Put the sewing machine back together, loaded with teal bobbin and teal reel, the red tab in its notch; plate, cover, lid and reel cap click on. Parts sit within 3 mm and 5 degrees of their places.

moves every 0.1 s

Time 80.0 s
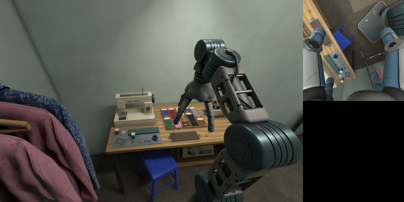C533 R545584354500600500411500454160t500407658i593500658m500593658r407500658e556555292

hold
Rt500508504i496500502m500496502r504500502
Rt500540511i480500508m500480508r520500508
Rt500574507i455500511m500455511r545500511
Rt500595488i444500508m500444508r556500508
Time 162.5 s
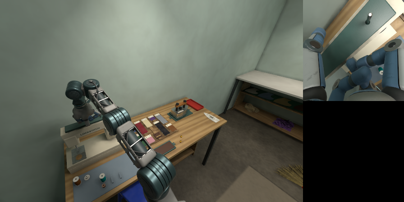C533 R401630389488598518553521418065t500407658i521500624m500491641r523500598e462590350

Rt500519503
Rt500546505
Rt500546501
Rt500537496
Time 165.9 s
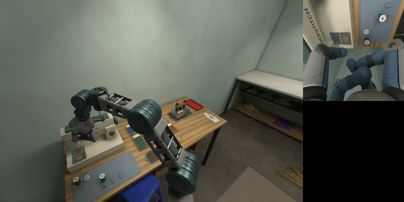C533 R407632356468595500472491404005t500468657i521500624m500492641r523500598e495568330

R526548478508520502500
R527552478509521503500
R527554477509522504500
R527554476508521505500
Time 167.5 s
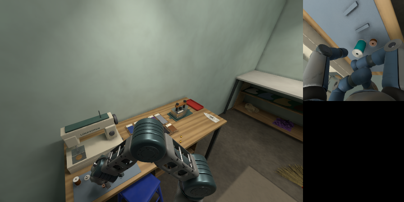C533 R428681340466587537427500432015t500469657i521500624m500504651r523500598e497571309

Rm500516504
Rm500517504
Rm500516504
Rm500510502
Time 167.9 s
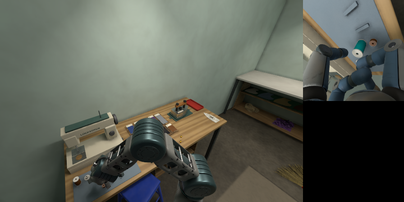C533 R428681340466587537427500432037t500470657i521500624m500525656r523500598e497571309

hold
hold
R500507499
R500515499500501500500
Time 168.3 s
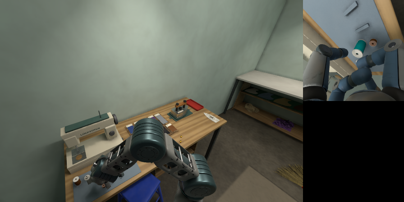C533 R428681340466587537427500432042t500470657i521500624m500530657r523500598e496572309

R500518499
R500516499
R501512500
R500508500
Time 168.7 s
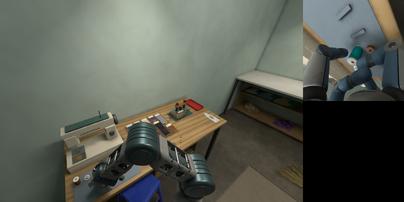C533 R428688339466587537426500432042t500470657i521500624m500530657r523500598e492575309

R500504500
hold
hold
Rt500510500m500490500
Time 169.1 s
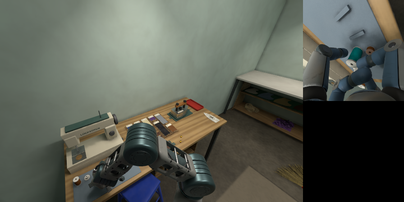C533 R428689339466587537426500432042t500470657i521500624m500530657r523500598e492576309

hold
Rt500508500
hold
Rt500504500m500494499
Rt500505499m500492498
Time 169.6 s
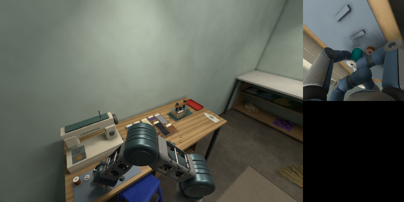C533 R428689339466587537426500432025t500479658i521500624m500523658r523500598e492576309

Rt500506499m500490497
Rt500507497m500488496
Rm500487494
Rt500508495m500485493
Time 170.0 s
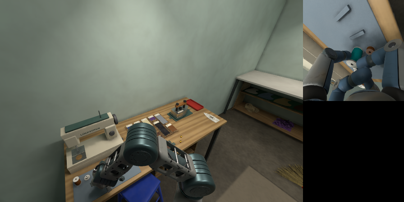C533 R428689339466587537426500432023t500480658i521500624m500522659r523500598e492576309

hold
hold
R500490500
R500479500
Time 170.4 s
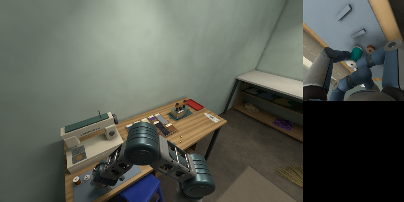C533 R428686339466586537426500432023t500479657i521500624m500521659r523500598e493575309

R500465502
R500456505
R499448512
R499445518500499499500e529483506
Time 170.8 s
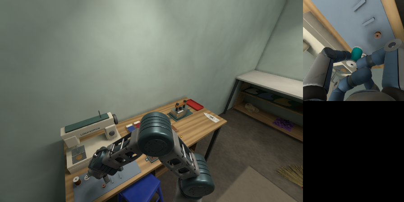C533 R427667343466587537427500432023t500479657i521500624m500521659r523500598e502566310

R499445523
R499446527500499500500
R498447528500498500500
R499447529
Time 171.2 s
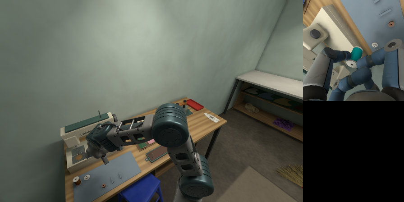C533 R427644354465587536428500430023t500479657i521500624m500521659r523500598e513561313

R499446528500499500500
R498447529500499500500
R497449531500499500500
R496451533500499500500
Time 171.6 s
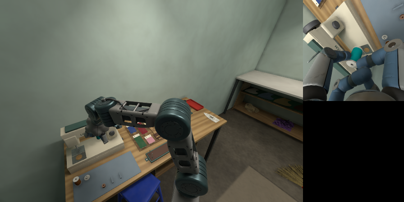C533 R426622367465587535430500429023t500479657i521500624m500521659r523500598e515558317

R493456539
R489464545500499500500
R484476551
R482485554501499501500e467517530
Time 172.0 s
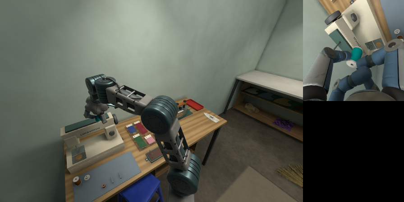C533 R421608386465587534431500428023t500479657i521500624m500521659r523500598e506561325

R480494555501499501500
R481500552
R483502543
R487502532
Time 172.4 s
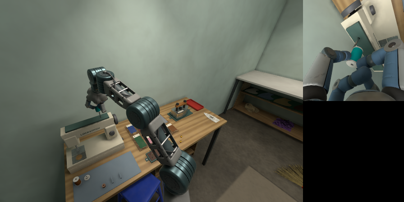C533 R414607406464587533432500427023t500479657i521500624m500521659r523500598e492569339

R494500518501500501500
R498500507
hold
hold
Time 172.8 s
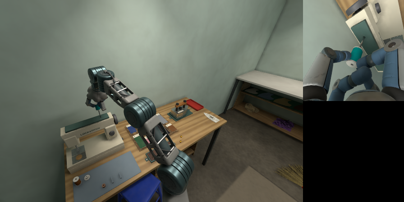C533 R412607409464587534432500427023t500479657i521500624m500521659r523500598e488572342

hold
R501503500500500502500
R501507499499500503500
R502508499
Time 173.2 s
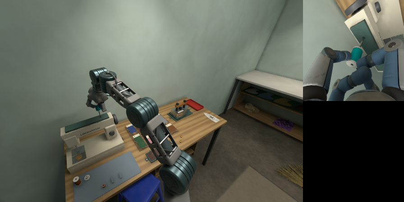C533 R413609409462586534432498427023t500479657i521500624m500521659r523500598e491572342

R501508499499500501500
hold
R500501500
hold
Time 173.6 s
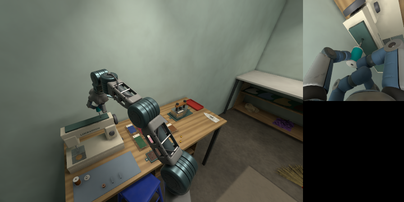C533 R413611409461586533432497427023t500479657i521500624m500521659r523500598e492572342

hold
R500510500
R501520500e503506502
R500526500e504507501
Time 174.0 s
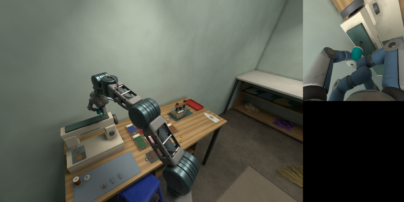C533 R413616409461586533432497427023t500479657i521500624m500521659r523500598e493573342

R500524500499500500500
R500519500
R500513500
R500507500
